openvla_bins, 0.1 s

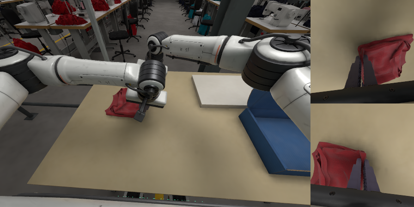R -47 -68 584, -22 53 82, 97 20 14, 7. L -56 25 498, -19 34 92, -97 -19 -13, 7. Base. Head 3 49. Camera 1256, 0 -66 -75

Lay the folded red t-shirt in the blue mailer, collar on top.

126 124 123 129 129 128 10 126 124 123 128 129 127 9 128 128 128 128 128
